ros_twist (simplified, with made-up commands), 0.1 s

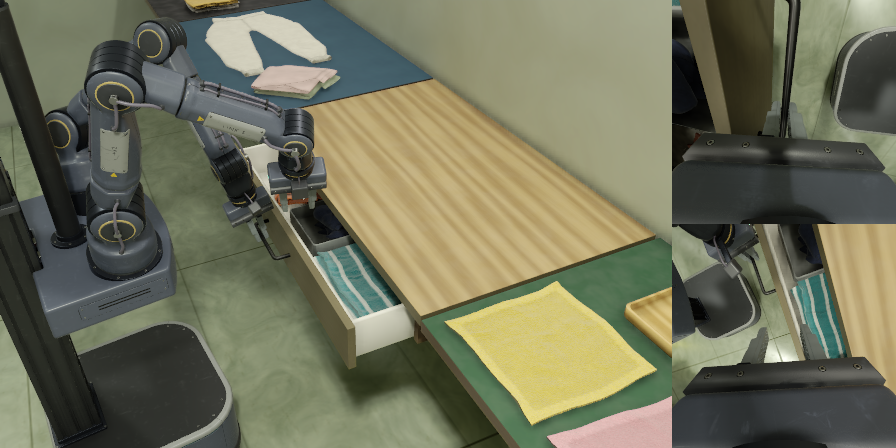R 398 -334 268, 13 35 -93, 94 -34 0, 45. L 393 -102 43, 24 -3 -97, -96 11 -24, 10. Base. Camera -71 -1370 1032, 38 71 -59, 87 -50 -4

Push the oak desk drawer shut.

right_twist: {linear: {x: 0.000, y: 0.000, z: 0.000}, angular: {x: 0.00, y: 0.00, z: 0.00}}
right_gripper: {position: 0.045}
left_twist: {linear: {x: 0.184, y: -0.022, z: -0.003}, angular: {x: -0.05, y: -0.65, z: 0.00}}
left_gripper: {position: 0.000}
cmd_vel: {linear: {x: 0.003, y: 0.000}, angular: {z: 0.00}}
